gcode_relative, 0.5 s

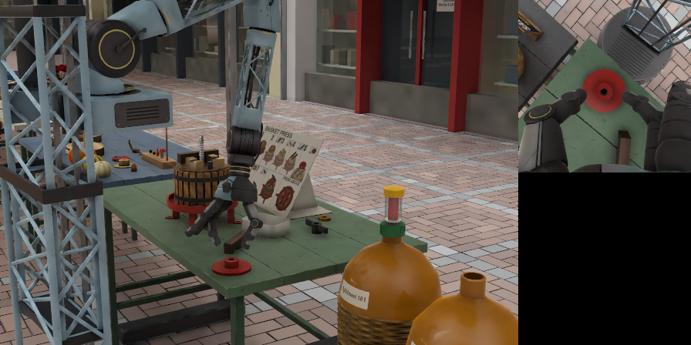R 387 -35 86, -29 -19 -94, -55 84 0, 61, tips 0 -44 176, 30 117 164, 0 41 178, -30 125 157. Camera -624 -1579 707, 57 79 -23, 81 -58 -1

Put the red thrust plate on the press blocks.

G91 G1 X-0.8 Y0.2 Z-45.6 A0.0 B0.0 C0.0 S48.8
M100 (thumb) 0.0 7.5 0.3
M100 (index) 0.0 3.0 -2.4
M100 (middle) 0.0 -6.8 -0.2
